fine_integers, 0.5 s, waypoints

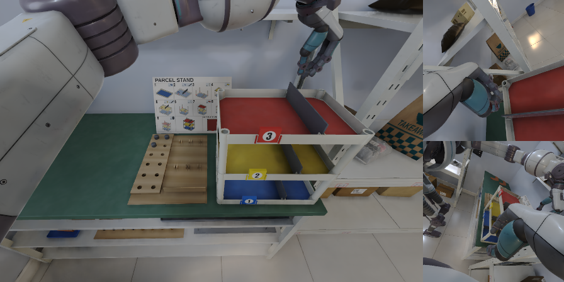R 402 -527 402, 0 0 -100, 34 94 0, 33, tips 21 31 153, 29 85 155, 6 85 154. L 754 -317 414, 15 5 -99, -31 95 0, 11, tips 21 -40 153, 36 -71 155, 9 -71 154. Base. Head -1 42. Camera 214 -2 593, 74 -1 -67, -2 -100 0
40163,-52732,40195,-5456,-30933,17,3337,2092,3127,15274,2937,8488,15475,592,8521,15432,75393,-31715,41423,-4708,29488,347,1127,2114,-3961,15263,3553,-7137,15508,913,-7121,15421,0,0,0,-162,7338

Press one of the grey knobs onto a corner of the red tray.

40171,-52711,40189,-5460,-30941,-11,3340,2090,3128,15269,2890,8484,15399,594,8526,15428,74489,-39270,38804,-3762,29378,289,0,2515,-7239,13970,3010,-5116,14635,827,-5695,14705,1,-6,3,-139,7338
